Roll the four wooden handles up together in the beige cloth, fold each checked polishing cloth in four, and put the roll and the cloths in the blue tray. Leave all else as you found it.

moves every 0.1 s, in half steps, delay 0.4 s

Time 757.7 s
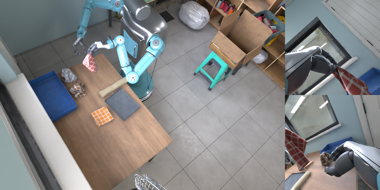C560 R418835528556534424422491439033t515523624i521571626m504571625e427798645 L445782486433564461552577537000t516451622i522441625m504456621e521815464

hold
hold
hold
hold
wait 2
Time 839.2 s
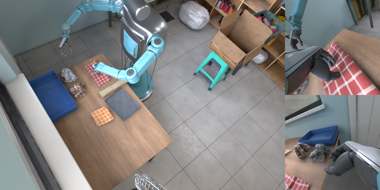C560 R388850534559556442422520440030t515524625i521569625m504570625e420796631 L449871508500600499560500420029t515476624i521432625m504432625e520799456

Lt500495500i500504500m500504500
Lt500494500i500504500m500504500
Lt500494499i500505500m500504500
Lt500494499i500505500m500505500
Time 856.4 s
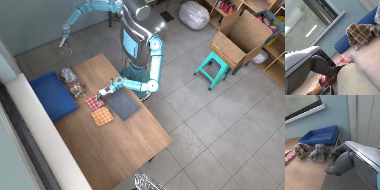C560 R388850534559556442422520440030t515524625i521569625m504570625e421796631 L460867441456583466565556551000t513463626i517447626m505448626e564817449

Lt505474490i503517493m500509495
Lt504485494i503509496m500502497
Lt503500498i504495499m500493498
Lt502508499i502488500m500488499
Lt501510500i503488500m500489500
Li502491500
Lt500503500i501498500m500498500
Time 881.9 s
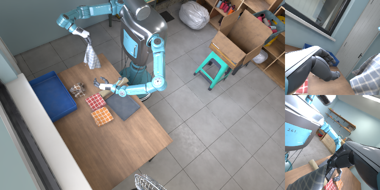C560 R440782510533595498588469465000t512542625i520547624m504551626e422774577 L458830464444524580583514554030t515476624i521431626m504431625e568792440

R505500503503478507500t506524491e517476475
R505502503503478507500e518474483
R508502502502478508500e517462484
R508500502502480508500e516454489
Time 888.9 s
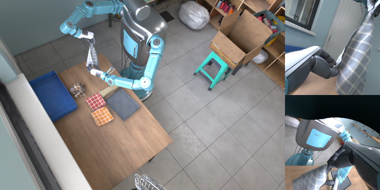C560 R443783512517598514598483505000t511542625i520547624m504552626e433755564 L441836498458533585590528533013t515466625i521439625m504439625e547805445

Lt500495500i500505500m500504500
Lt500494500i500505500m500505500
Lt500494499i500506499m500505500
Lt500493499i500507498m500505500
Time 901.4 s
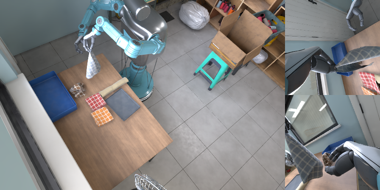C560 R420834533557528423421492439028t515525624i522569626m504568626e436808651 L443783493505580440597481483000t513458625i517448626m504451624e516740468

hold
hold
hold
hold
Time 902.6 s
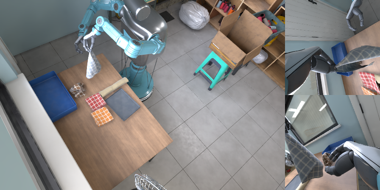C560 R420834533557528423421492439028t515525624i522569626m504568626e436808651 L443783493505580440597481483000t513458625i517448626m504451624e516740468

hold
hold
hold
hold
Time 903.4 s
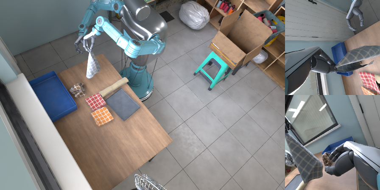C560 R420834533557528423421492439028t515525624i522569626m504568626e436808651 L443783493505580440597481483000t513458625i517448626m504451624e516740468

hold
hold
hold
hold
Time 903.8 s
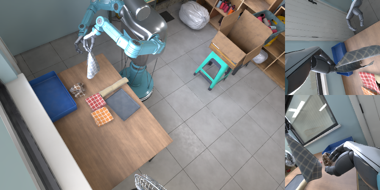C560 R420834533557528423421492439028t515525624i522569626m504568626e436808651 L443783493505580440597481483000t513458625i517448626m504451624e516740468

hold
hold
hold
hold
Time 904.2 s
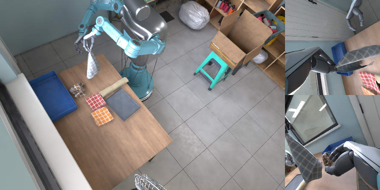C560 R420834533557528423421492439028t515525624i522569626m504568626e436808651 L443783493505580440597481483000t513458625i517448626m504451624e516740468

hold
hold
hold
hold
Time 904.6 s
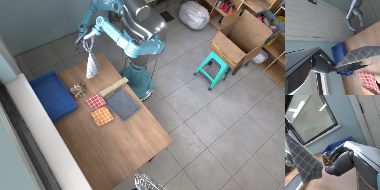C560 R420834533557528423421492439028t515525624i522569626m504568626e436808651 L443783493505580440597481483000t513458625i517448626m504451624e516740468

hold
hold
hold
hold
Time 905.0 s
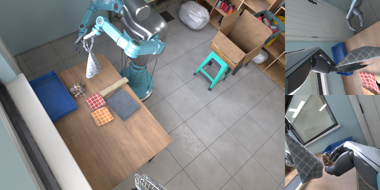C560 R420834533557528423421492439028t515525624i522569626m504568626e436808651 L443783493505580440597481483000t513458625i517448626m504451624e516740468

hold
hold
hold
hold
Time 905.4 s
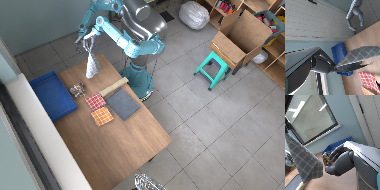C560 R420834533557528423421492439028t515525624i522569626m504568626e436808651 L443783493505580440597481483000t513458625i517448626m504451624e516740468

hold
hold
hold
hold
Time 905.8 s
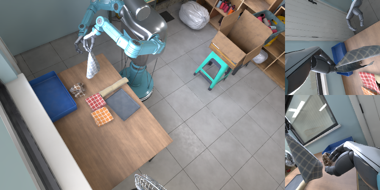C560 R420834533557528423421492439028t515525624i522569626m504568626e436808651 L443783493505580440597481483000t513458625i517448626m504451624e516740468

hold
hold
hold
hold
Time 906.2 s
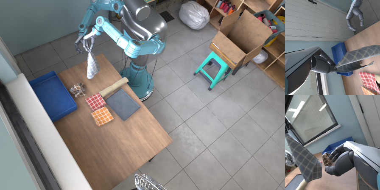C560 R420834533557528423421492439028t515525624i522569626m504568626e436808651 L443783493505580440597481483000t513458625i517448626m504451624e516740468

hold
hold
hold
hold
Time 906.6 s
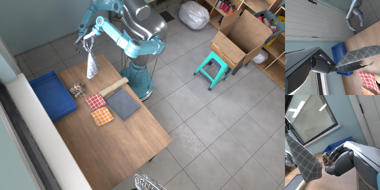C560 R420834533557528423421492439028t515525624i522569626m504568626e436808651 L443783493505580440597481483000t513458625i517448626m504451624e516740468

hold
hold
hold
hold
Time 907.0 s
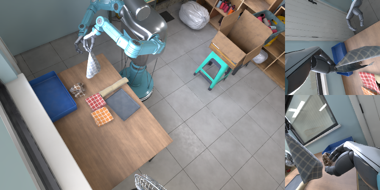C560 R420834533557528423421492439028t515525624i522569626m504568626e436808651 L443783493505580440597481483000t513458625i517448626m504451624e516740468

hold
R504498493501498498500 L500500500500508500500
R507498488502496497500 L500498500500516500500
R510496483502494497500 L499500497500520500500
R512496484502494497500 L500500496500522500500
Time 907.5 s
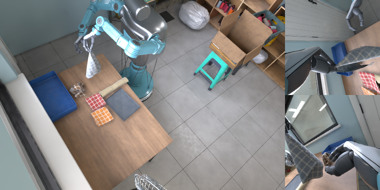C560 R420834533557528423421492439028t515525624i522569626m504568626e436808651 L443783493505580440597481483000t513458625i517448626m504451624e516740468

R513496482502494497500e490502485 L498500496500524500500
R512496479503494495500e490504482 L498500496500526500500
R515496476503492495500e487502478 L498500496500530500500
R516494474503492495500e487502476 L499500495500532500500
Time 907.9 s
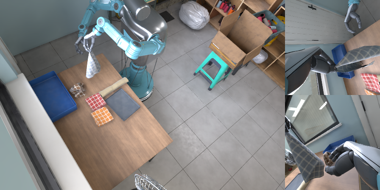C560 R422833530560527425423494436028t515525624i522569626m504568626e433807648 L442783492498579439594481472000t513458625i517448626m504451624e519742464

R517494473503492495500e487502476 L499500495500532500500
R517496473503492495500 L499500495500534500500
R516496474504490493500 L499500495501534498500e517516480
R516494474504490493500 L499500495500532500500
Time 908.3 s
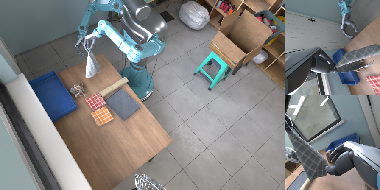C560 R426832526565526429427498432028t515525624i522569626m504568626e431808644 L441783492485579441586481453000t513458625i517448626m504451624e522745459

R515494476503492495500 L498500496500530500500
R513496478502494497500 L498500496500528500500
R512498479502494497500 L498500496500524500500
R511496481502494497500 L499500495500522500500
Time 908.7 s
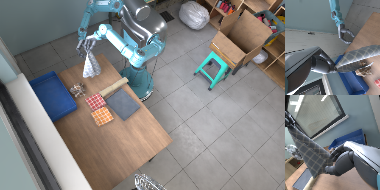C560 R429831520571525434431503427028t515525624i522569626m504568626e427807638 L440783491471579447572481433000t513458625i517448626m504451624e526749455

R512496484502494497500 L499500495500520500500
R508498486502496497500 L498500496500518500500
hold
R501498498
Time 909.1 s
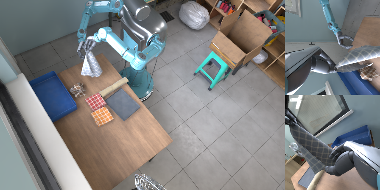C560 R432830516575524438435507424028t515525624i522569626m504568626e425807633 L440783490461579453557481420000t513459625i517448626m504451624e527753452

hold
hold
hold
hold
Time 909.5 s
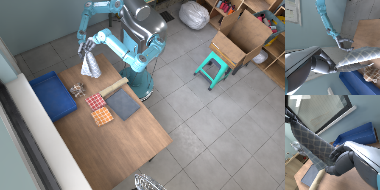C560 R434830514577523440437509423028t515525624i522569626m504568626e425807631 L439783490456579457549481415000t513459625i517448626m504451624e528754451

hold
hold
hold
hold
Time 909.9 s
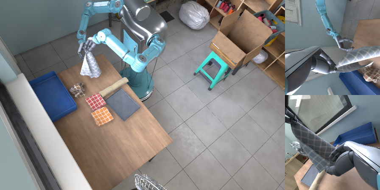C560 R434830514577523440437509423028t515525624i522569626m504568626e425807631 L439783490456579457549481415000t513459625i517448626m504451624e528754451

hold
hold
hold
hold
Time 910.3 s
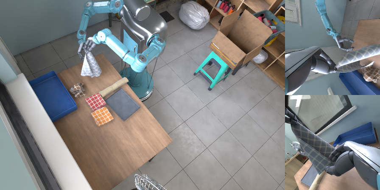C560 R434830514577523440437509423028t515525624i522569626m504568626e425807631 L439783490457579457549481415000t513459625i517448626m504451624e528754451

hold
hold
hold
hold
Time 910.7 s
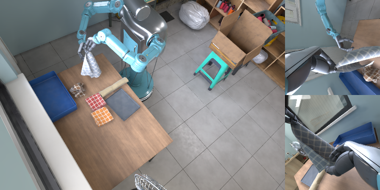C560 R434830514577523440437509423028t515525624i522569626m504568626e425807631 L439783490457579457549481415000t513459625i517448626m504451624e528754451

hold
hold
hold
hold
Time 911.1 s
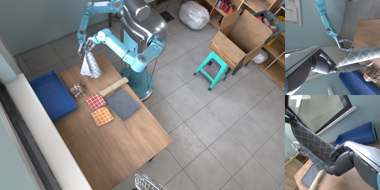C560 R434830514577523440437509423028t515525624i522569626m504568626e425807631 L439783490457579457549481415000t513459625i517448626m504451624e528754451

hold
hold
hold
hold
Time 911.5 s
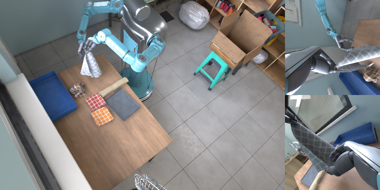C560 R434830514577523440437509423028t515525624i522569626m504568626e425807631 L439783490457579457549481415000t513459625i517448626m504451624e528754451

hold
hold
hold
hold
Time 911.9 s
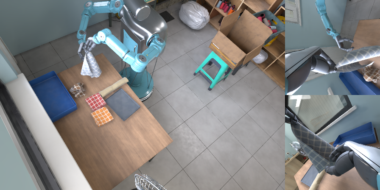C560 R434830514577523440437509423028t515525624i522569626m504568626e425807631 L439783490457579457549481415000t513459625i517448626m504451624e528754451

hold
hold
hold
hold
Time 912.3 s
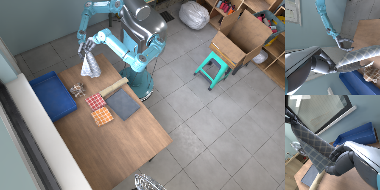C560 R434830514577523440437509423028t515525624i522569626m504568626e425807631 L439783490457579457549481415000t513459625i517448626m504451624e528754451

hold
hold
hold
hold
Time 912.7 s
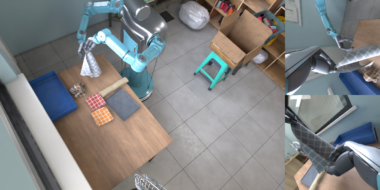C560 R434830514577523440437509423028t515525624i522569626m504568626e425807631 L439783490457579457549481415000t513459625i517448626m504451624e528754451

hold
hold
hold
hold
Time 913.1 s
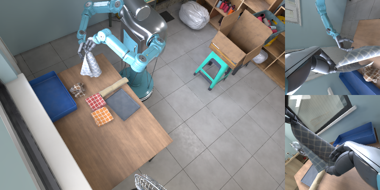C560 R434830514577523440437509423028t515525624i522569626m504568626e425807631 L439783490457579457549481415000t513459625i517448626m504451624e528754451

hold
hold
hold
R505504491
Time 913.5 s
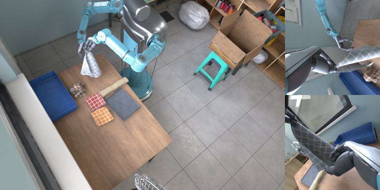C560 R434830514577523440437509423028t515525624i522569626m504568626e425807631 L439783490457579457549481415000t513459625i517448626m504451624e528754451

R509506485
R512508479
R513508478
R517508475
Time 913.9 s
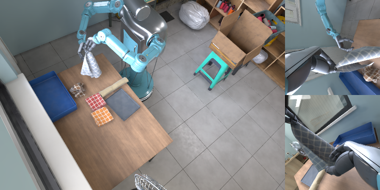C560 R434830513577523440437509423028t515525624i522569626m504568626e424807631 L439783490457579457549481415000t513459625i517448626m504451624e528754451

R522508476 L500498500500502500500
R522508478
R522508483 L500500500
R523506486
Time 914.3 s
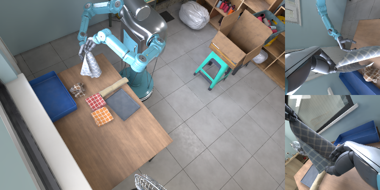C560 R437831509577523440437509423028t515525624i522569626m504568626e424808626 L439783490457579457549481415000t513459625i517448626m504451624e528754451

R518504490
R510502495
hold
hold
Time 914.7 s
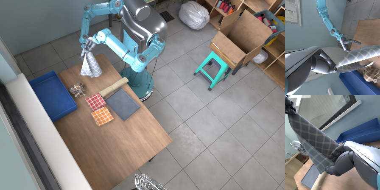C560 R442833505577523440437509423028t515525624i522569626m504568626e423809623 L439782490456579458549481415000t513459625i517448626m504451624e528754451

hold
hold
hold
hold
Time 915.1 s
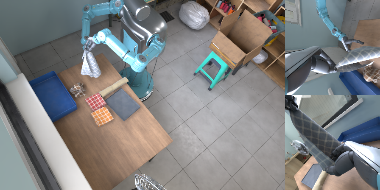C560 R444833503577523440437509423028t515525624i522569626m504568626e423808622 L439782490456579458549481415000t513459625i517448626m504451624e528754451

hold
hold
hold
hold
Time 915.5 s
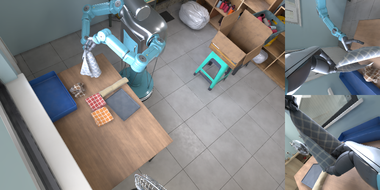C560 R444833503577523440437509423028t515525624i522569626m504568626e423808622 L439782490456579458549481415000t513459625i517448626m504451624e528754451

hold
hold
hold
hold
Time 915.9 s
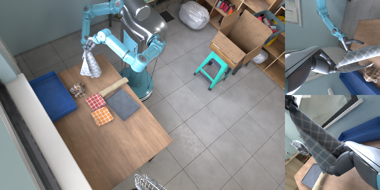C560 R443833503577523440437509423028t515525624i522569626m504568626e423808622 L439782490456579458549481415000t513459625i517448626m504451624e528754451

hold
hold
hold
hold
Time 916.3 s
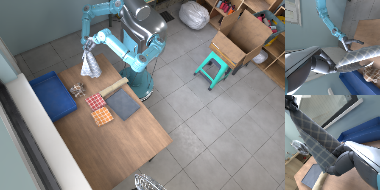C560 R443833503577523440437509423028t515525624i522569626m504568626e423808622 L439782490456579458549481415000t513459625i517448626m504451624e528754451

hold
hold
hold
hold
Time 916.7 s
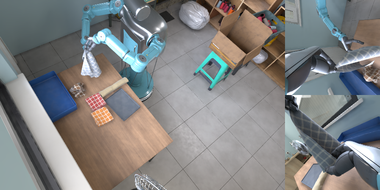C560 R443833503577523440437509423028t515525624i522569626m504568626e423808622 L439782490456579458549481415000t513459625i517448626m504451624e528754451

hold
hold
hold
hold
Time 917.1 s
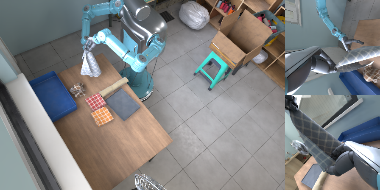C560 R443833503577523440437509423028t515525624i522569626m504568626e423808622 L439782490456579458549481415000t513459625i517448626m504451624e528754451

hold
hold
hold
hold
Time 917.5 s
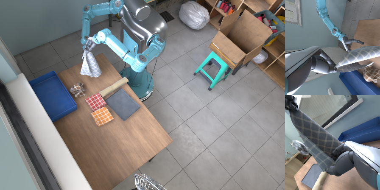C560 R443833503577523440437509423028t515525624i522569626m504568626e423808622 L439782490456579458549481415000t513459625i517448626m504451624e528754451

Rt500505500i499493500m500494500
hold
Ri500493499m500494499
Rt500504500i500493499m500494499
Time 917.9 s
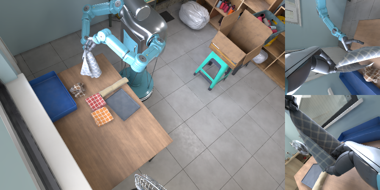C560 R443833503577523440437509423028t515525624i522569626m504568626e423808622 L439782490456579458549481415000t513459625i517448626m504451624e528754451

Rt500504500i500494500m500495500
Rt500504500m500496500
Rt500504500i500495500m500496500
Rt500504500i500494500m500495500
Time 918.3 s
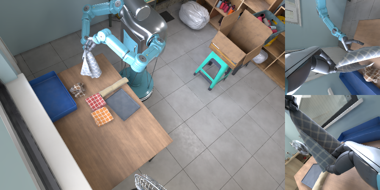C560 R443833503577523440437509423017t515530624i521561625m504562625e423808622 L439782490456579458549481415000t513459625i517448626m504451624e528754451

Rt500504500i500494500m500495500
Rt500504500m500495500
Rt500505500i500495499m500495500
Rt500505500i500495498m500495500
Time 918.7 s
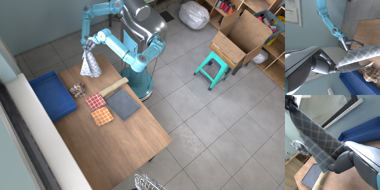C560 R443833503577523440437509423006t515535624i521555626m504556625e423808622 L439782490456579458549481415000t513459625i517448626m504451624e528754451

Rt500506500
Rt500507498i500496499m500498499
Rt501516495i499491497m500495498
Rt502523491i498487494m500493496
